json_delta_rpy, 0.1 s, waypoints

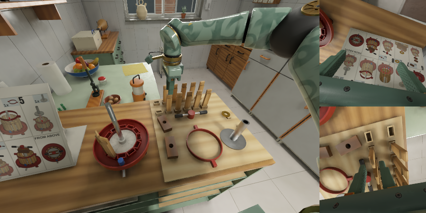R 574 -180 1016, 0 1 -100, 100 -9 0, 28. L 382 356 1142, 17 0 -99, 0 100 0, 110. Base. Head -16 43. Camera 170 -22 1318, 70 -20 -69, -27 -96 0

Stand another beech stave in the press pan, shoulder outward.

{"right": {"position": {"x": -0.2, "y": -0.3, "z": -26.8}, "rotation": {"roll": 0.0, "pitch": -0.1, "yaw": 0.0}}, "left": {"position": {"x": -0.1, "y": -0.2, "z": 0.0}, "rotation": {"roll": -0.3, "pitch": 0.7, "yaw": 0.0}}, "head": {"pan": 0.3, "tilt": 0.0}}
